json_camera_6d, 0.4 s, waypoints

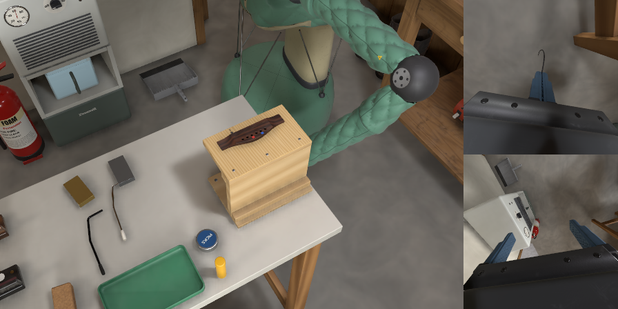R -533 -661 1388, 3 58 82, 36 76 -55, 110. L 207 140 1799, 3 58 81, -100 -4 7, 1. Camera 1867, -3 -58 -81
{"right": {"position": [-0.533, -0.661, 1.388], "rotation": [0.933, -0.310, 0.181, 0.357, 0.755, -0.549], "gripper": 0.110}, "left": {"position": [0.207, 0.140, 1.799], "rotation": [-0.076, 0.813, -0.577, -0.997, -0.043, 0.070], "gripper": 0.001}}

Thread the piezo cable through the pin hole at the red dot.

{"right": {"position": [-0.533, -0.662, 1.388], "rotation": [0.934, -0.309, 0.181, 0.357, 0.755, -0.550], "gripper": 0.110}, "left": {"position": [0.207, 0.140, 1.799], "rotation": [-0.076, 0.812, -0.578, -0.997, -0.044, 0.070], "gripper": 0.000}}
